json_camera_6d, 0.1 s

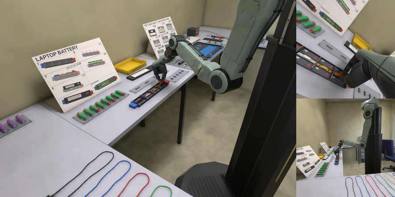R 78 -117 1163, 15 84 52, -73 -26 63, 0, tips 19 44 148, 22 66 150, 8 54 76, -14 51 67. Base. Camera 1334, -2 -84 -54
{"arm": {"position": [0.078, -0.117, 1.163], "rotation": [-0.663, 0.475, -0.578, -0.734, -0.262, 0.627], "gripper": 0.000, "thumb": [0.019, 0.044, 0.148], "index": [0.022, 0.066, 0.150], "middle": [0.008, 0.054, 0.076], "ring": [-0.014, 0.051, 0.067]}, "base": [0.000, 0.000, 0.000]}

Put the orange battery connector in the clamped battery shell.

{"arm": {"position": [0.078, -0.116, 1.164], "rotation": [-0.670, 0.475, -0.570, -0.729, -0.281, 0.624], "gripper": 0.000, "thumb": [0.021, 0.057, 0.143], "index": [0.024, 0.052, 0.145], "middle": [0.008, 0.054, 0.076], "ring": [-0.014, 0.051, 0.067]}, "base": [0.000, 0.000, 0.000]}
